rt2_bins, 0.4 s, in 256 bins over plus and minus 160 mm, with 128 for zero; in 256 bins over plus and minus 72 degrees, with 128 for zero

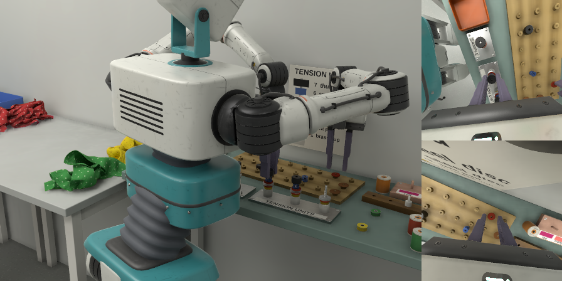R 534 -95 51, 0 0 -100, 45 -89 0, 33. L 295 -48 80, 0 -1 -100, 99 14 0, 24. Base. Camera -616 -873 585, 62 72 -33, 76 -65 0

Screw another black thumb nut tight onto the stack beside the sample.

0 128 128 128 128 128 128 189 128 128 128 128 128 36 226 128 128 128
